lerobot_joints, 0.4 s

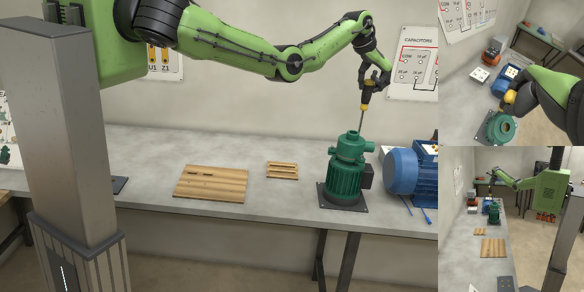R joints 59 26 50 -82 44, 694 -451 385, 10 18 -98, 51 -85 -11, 24, tips 14 26 124, 24 66 126, 6 64 125, -10 41 57. Torso joints 923. Base. Camera -530 -760 767, 72 52 -46, 60 -80 2
{"j1.pos": 59.3, "j2.pos": 25.6, "j3.pos": 50.3, "j4.pos": -82.3, "j5.pos": 44.2, "grip.pos": 25, "thumb_x.pos": 14.4, "thumb_y.pos": 26.3, "thumb_z.pos": 124.3, "index_x.pos": 23.9, "index_y.pos": 65.6, "index_z.pos": 125.6, "middle_x.pos": 5.6, "middle_y.pos": 64.4, "middle_z.pos": 124.5, "ring_x.pos": -9.8, "ring_y.pos": 41.3, "ring_z.pos": 57.4, "t1.pos": 923.5, "forward.pos": 0.0, "left.pos": 0.0, "turn_left.pos": 0.0}

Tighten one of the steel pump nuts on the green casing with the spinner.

{"j1.pos": 42.1, "j2.pos": 27.8, "j3.pos": 73.7, "j4.pos": -77.4, "j5.pos": 84.0, "grip.pos": 9, "thumb_x.pos": 16.4, "thumb_y.pos": 47.3, "thumb_z.pos": 118.3, "index_x.pos": 21.9, "index_y.pos": 55.4, "index_z.pos": 122.6, "middle_x.pos": 5.6, "middle_y.pos": 56.5, "middle_z.pos": 122.6, "ring_x.pos": -9.8, "ring_y.pos": 42.2, "ring_z.pos": 56.1, "t1.pos": 923.5, "forward.pos": 0.0, "left.pos": 0.0, "turn_left.pos": 0.0}
